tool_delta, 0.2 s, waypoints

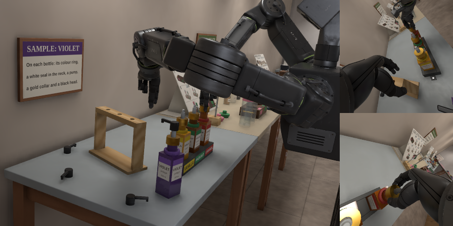R 152 270 1233, 1 100 0, -5 0 100, 30, tips 12 17 104, 20 58 105, 6 60 105, -8 36 47, -19 35 43. L -32 217 992, 0 100 0, -2 0 -100, 46, tips 13 -10 105, 20 -69 106, 5 -69 106, -8 -34 56, -18 -33 50. Base. Camera 1249, 2 24 97, 100 -9 0

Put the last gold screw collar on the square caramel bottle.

R501499500499500523498t499500500i500501500m500501500r500499501l501499501 L500500500500500500501t500501500m500500500r500500500l500500500 B500500500
